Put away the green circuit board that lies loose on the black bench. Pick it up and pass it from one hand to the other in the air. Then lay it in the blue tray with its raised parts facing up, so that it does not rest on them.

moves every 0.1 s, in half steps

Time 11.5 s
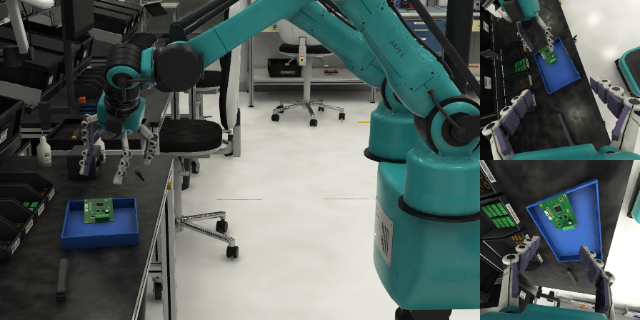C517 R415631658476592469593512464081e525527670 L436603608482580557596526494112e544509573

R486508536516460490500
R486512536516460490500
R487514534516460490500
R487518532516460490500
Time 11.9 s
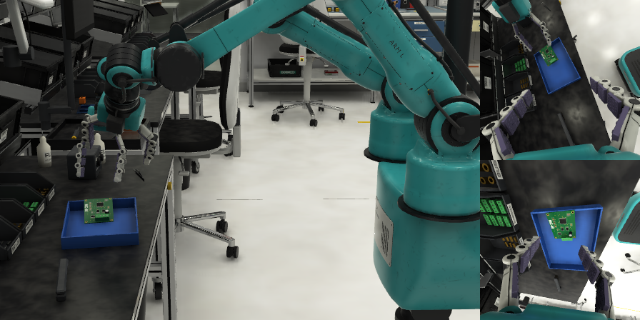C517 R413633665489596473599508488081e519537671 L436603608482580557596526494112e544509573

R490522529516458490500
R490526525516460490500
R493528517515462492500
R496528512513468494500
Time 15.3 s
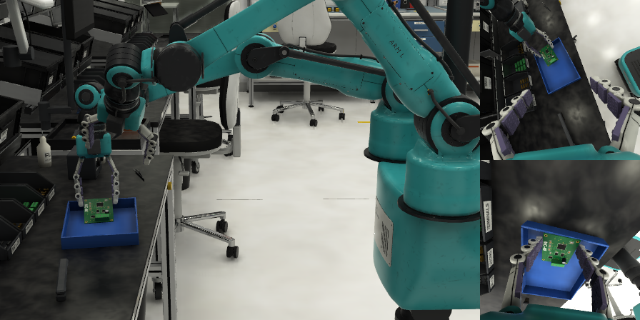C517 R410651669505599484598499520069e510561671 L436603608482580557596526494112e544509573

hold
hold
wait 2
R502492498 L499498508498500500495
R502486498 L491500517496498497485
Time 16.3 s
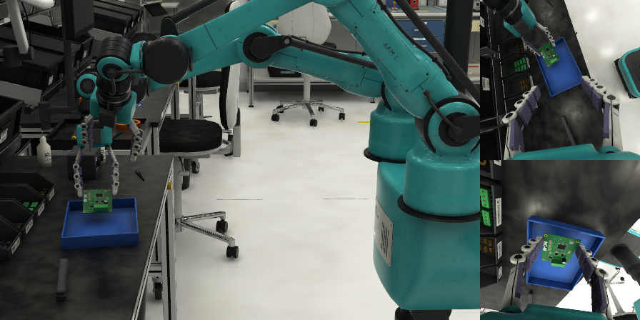C517 R411642668502598481598501518068e512555671 L430603617483584552597522496082e541512577

R525404457474514514500 L452500578487488494500
R531412444469516516500 L452512576489488494500
R534424438469516516500 L460530567489490494500
R532432438472514514500 L469542556490490497500
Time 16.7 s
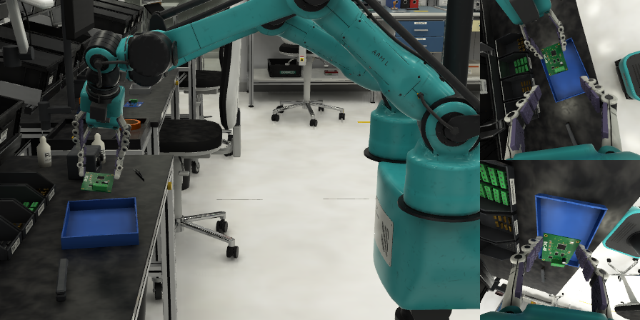C517 R415629659491594466599512508068e520536671 L422606629484588545598518500081e534519584

R526446451476512511500 L480540539492494497500
R519458466483508508500 L490530527496496499500
R511472481 L496516512
hold
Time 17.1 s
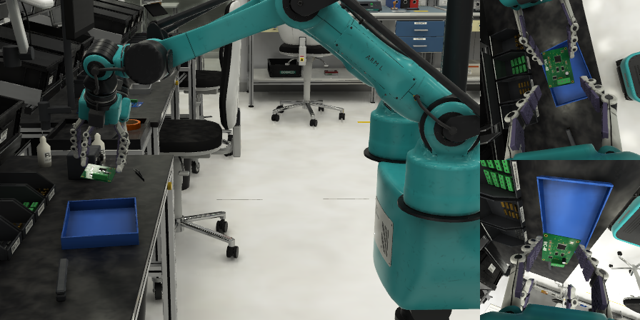C517 R417623654485590458599517502068e525527671 L420612633484589542599517502081e531523587

hold
hold
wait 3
R503498496 L503494496
hold
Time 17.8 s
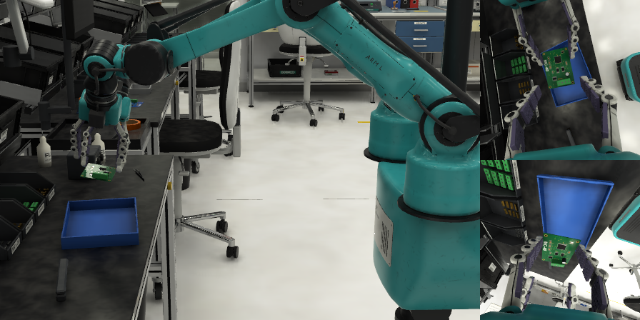C517 R418623653485589458598517502068e525527671 L420612633484589542598517502081e531523587

hold
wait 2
L502502502
L501510506
L496526514
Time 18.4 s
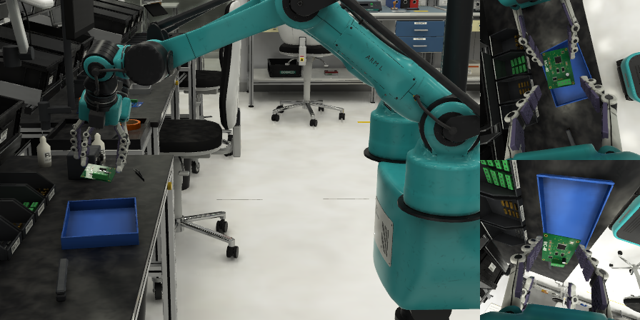C517 R418623653485590458598517502068e525527671 L420612633484589542598517502081e531524587

L493536519
L493540521
L493538519
L496530514
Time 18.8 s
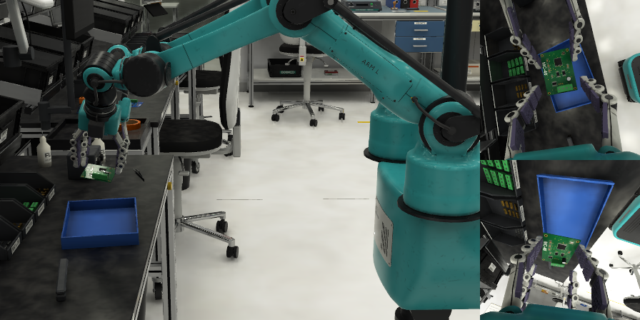C517 R417623653485590458598517502068e525527671 L419619637484589542599517502081e528528589

L499522510
L499512506
hold
L500500500
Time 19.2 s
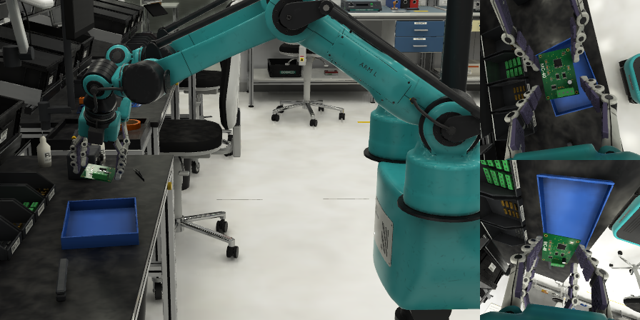C517 R418623653485589458598517502068e525527671 L418622638484589542598517502081e527530590

hold
L502498498500500500474
hold
hold
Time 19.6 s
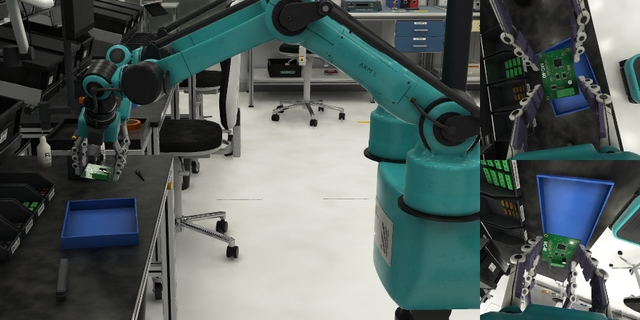C517 R418623653485589458598517502068e525527671 L418622638484589542599517502069e527530590

hold
hold
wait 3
R502496498500500502512
hold
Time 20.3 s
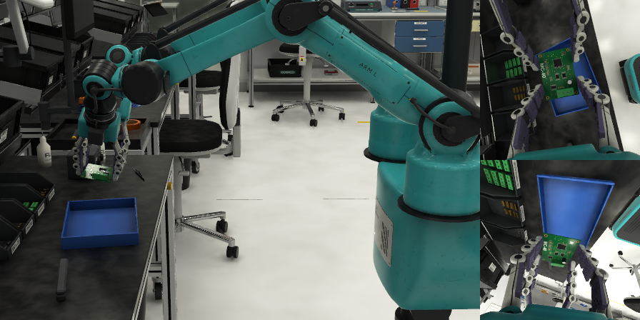C517 R417623653485589458598518502069e525527671 L418622638484589542598517502069e527530590

hold
hold
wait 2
R502490500
R503482505
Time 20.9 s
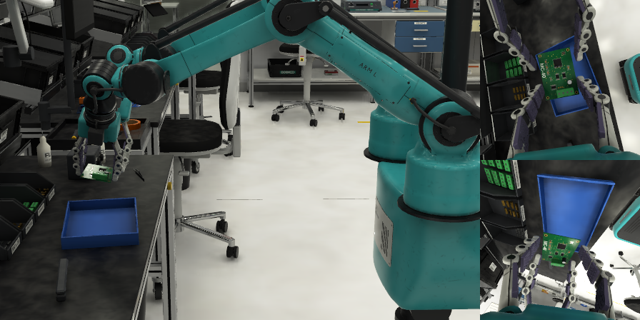C517 R418623653485589458598518502081e526527671 L418623638484589542599517502069e527530590

R509470518 L502502498500498498500
R519456533 L502512498501496496500
R529448551 L502534500499492492500
R537446566 L502560500498486486500
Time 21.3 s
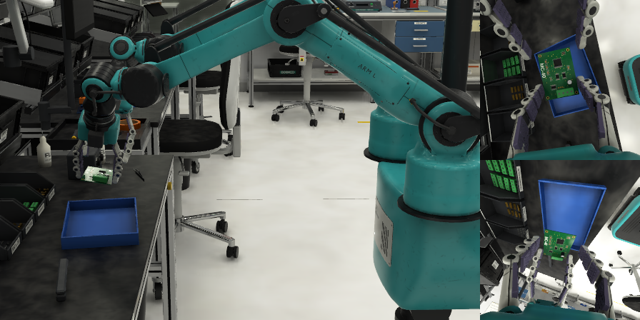C517 R420617658484589458598518502081e528523672 L418625638485590542599515504069e526532590

R541452575 L502586500499482480500
R543458575 L502604500499480478500
R539466565 L502604498499482480500
R529472549 L502592498498488486500
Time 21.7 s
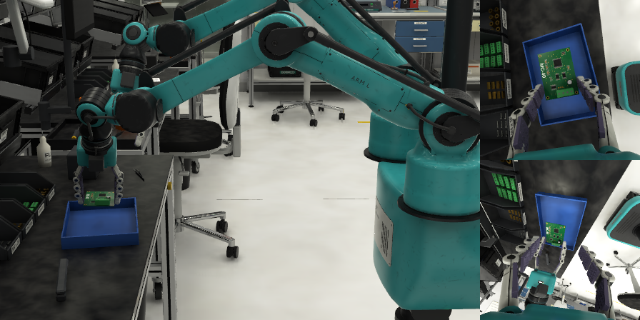C517 R426610670484589458598518502081e534517677 L418641639491591540599504514069e520543592

R520480529 L502574498499492492500
L502554498
R506492503 L502536498
L502520498
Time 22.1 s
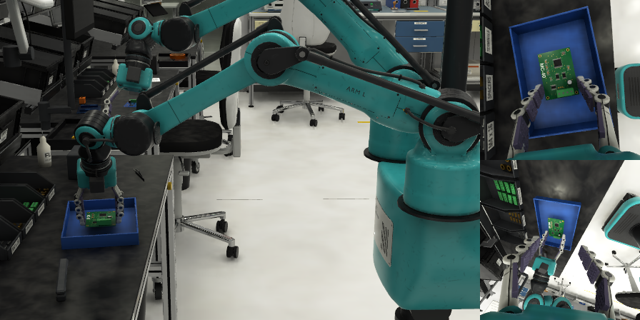C517 R428608674484589458598518502081e536516678 L418652639493592539598500517069e517551592

L502508498
hold
R502496498 L502498498
hold
hold
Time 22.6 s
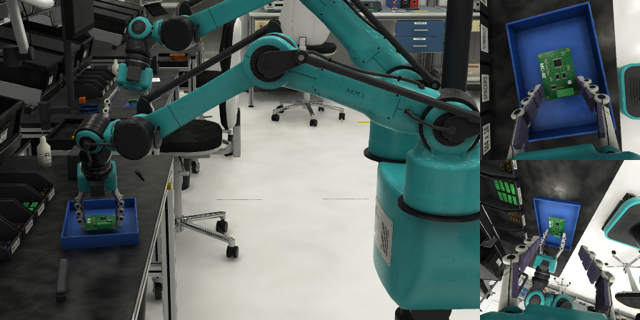C517 R428608674485589458598518502081e536516678 L418653639493592539598500517069e517552593

L502498498
L502502498
L502506498
L502506498
L502506498
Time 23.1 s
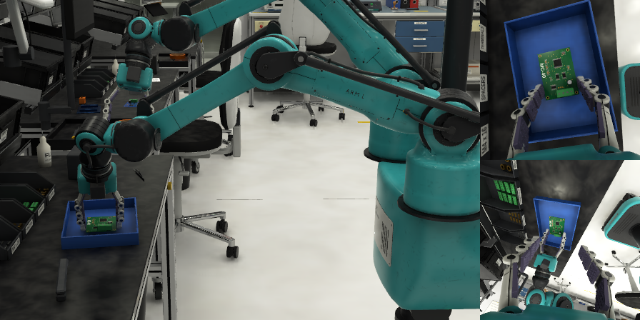C517 R428608674485589458598518502081e536516678 L418654639493592539598500517069e516553593

L502504498
L502504498
L502504498
L502496498
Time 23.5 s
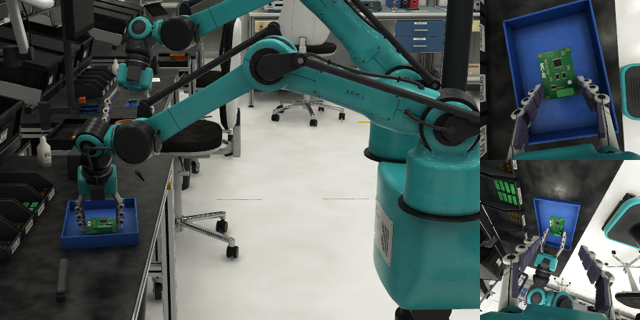C517 R428608674485589458598518502081e536516678 L418655639493592540598500518069e516553593

hold
hold
hold
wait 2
L502496498500500500510
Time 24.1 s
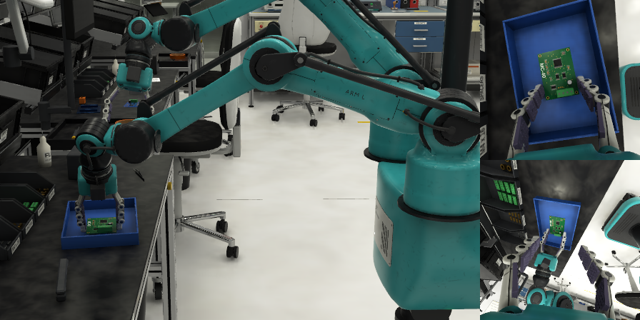C517 R428608674485589458598518502081e536516678 L418655639493592539598500518069e516553593

L502496498500500500507
hold
hold
hold
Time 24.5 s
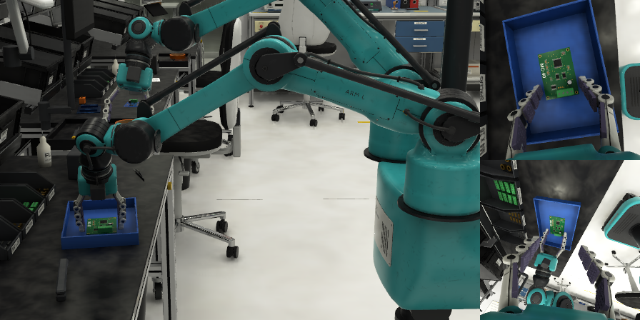C517 R428608674485589458598518502081e536516678 L418655638493592539598500518076e516553593

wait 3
L500492498
L501482496
L503456492
L504428486
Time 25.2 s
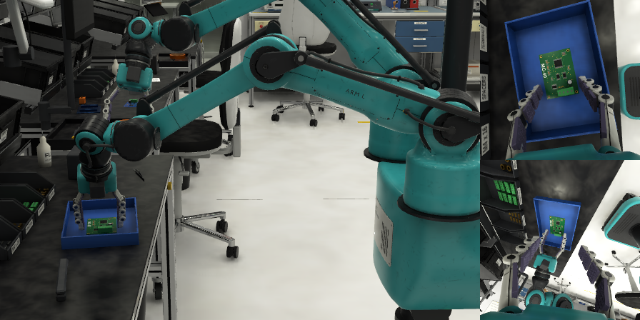C517 R428608674485589458598518502081e536516678 L418653638493592539598500518076e517552592

L505398479
L506378471
L509372469
L509378469
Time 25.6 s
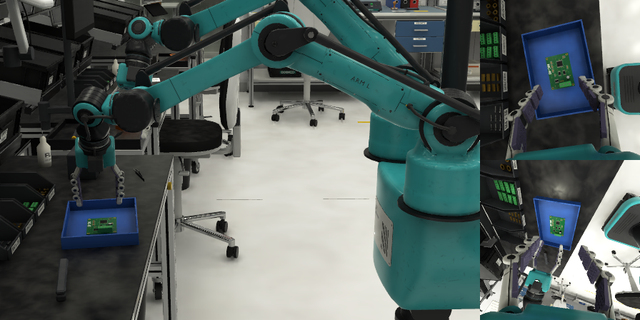C517 R428608674485589458598518502081e536516678 L419635634493592539598500517076e521540590

L506402475
L505428482
L503458490
hold
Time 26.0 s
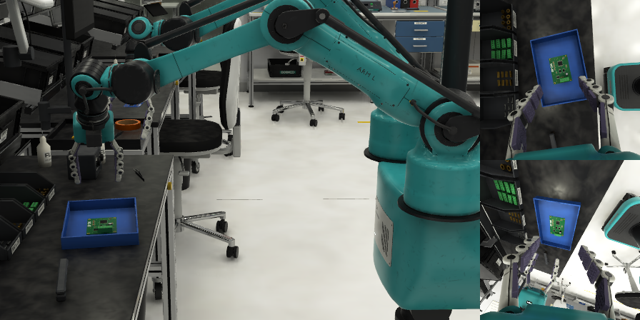C517 R428608674485589458598518502081e536516678 L419622631493592539598500518076e524533588

hold
hold
hold
hold
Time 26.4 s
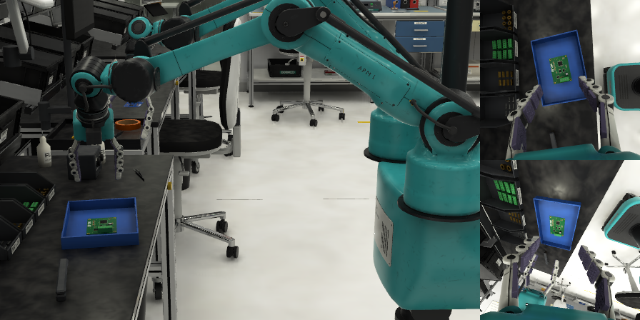C517 R428608674485589458598518502081e536516678 L419622631493592539598500518076e525533588

hold
hold
hold
hold
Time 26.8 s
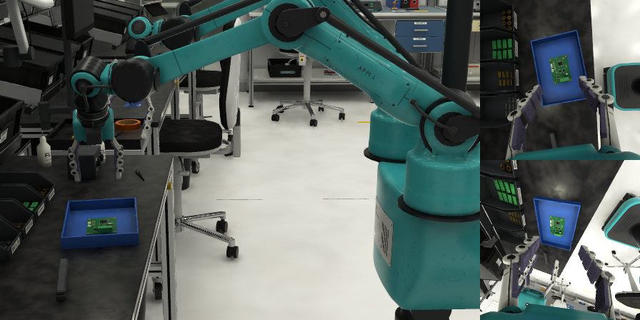C517 R428608674485589458598518502081e536516678 L419622631493592539598500518076e525533588

done
